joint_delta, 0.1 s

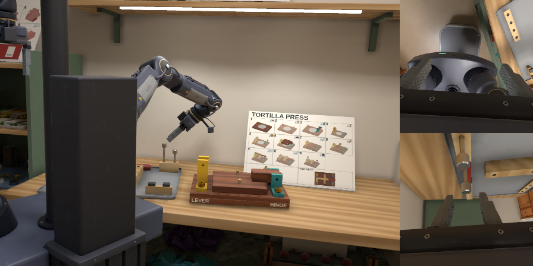R joints 66 43 -37 54 59 102 46, 254 -682 148, 57 43 -70, -60 80 0, 40. L joints -60 23 -6 75 -9 98 55, 304 -53 404, 0 0 -100, 0 -100 0, 110. Torso joints 579. Base. Camera -739 433 436, 59 -78 -17, -79 -61 4

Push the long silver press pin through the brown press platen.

R481500501530497473489500 B500500500
